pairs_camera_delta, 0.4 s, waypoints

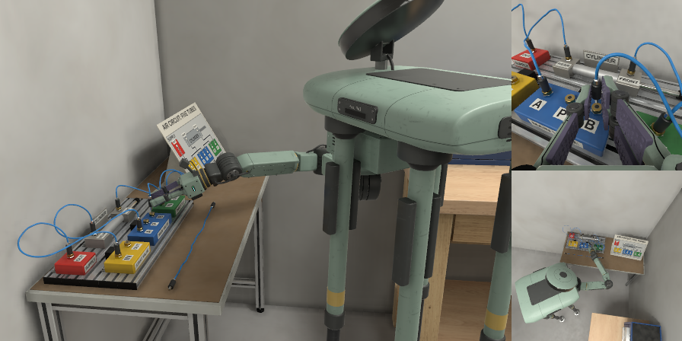R -306 91 1437, -90 42 -9, -24 -32 92, 13. Base. Camera 1462, -2 -94 -33

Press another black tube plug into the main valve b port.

position x=+0 y=+5 z=+2 rotation rx=+0.1 ry=+0.1 rz=-0.1 grip=-13 | base forward=+0 left=+1 turn_left=+0.0
